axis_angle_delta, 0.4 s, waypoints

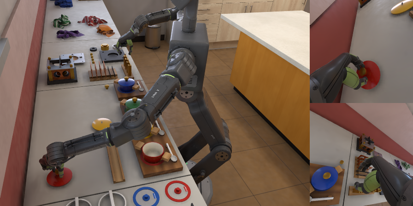R 385 -332 228, -1 0 -100, 100 0 -1, 42, tips 15 18 124, 23 75 125, 6 76 125, -10 40 66, -22 39 60. L 510 492 43, -2 1 -100, -72 70 2, 29, tips 16 -25 124, 24 -70 125, 6 -69 125, -10 -43 56, -22 -42 51. Base. Camera 70 1233 936, 6 -83 -56, -99 -10 4

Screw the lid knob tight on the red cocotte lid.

right position: -0.1 0.0 0.0; rotation: 0.84 -0.54 0.03 0.1; gripper: 4.2; thumb: 0.0 0.0 0.0; index: 0.0 0.1 0.0; middle: 0.0 0.1 0.0; ring: 0.0 0.0 0.0; little: 0.0 0.0 0.0
left position: -0.1 0.0 0.1; rotation: 0.00 -0.01 1.00 30.5; gripper: 3.1; thumb: 0.0 0.1 0.0; index: 0.0 0.0 0.0; middle: 0.0 0.0 0.0; ring: 0.0 0.1 0.0; little: 0.1 0.1 0.1
base: 0.0 0.0 0.0
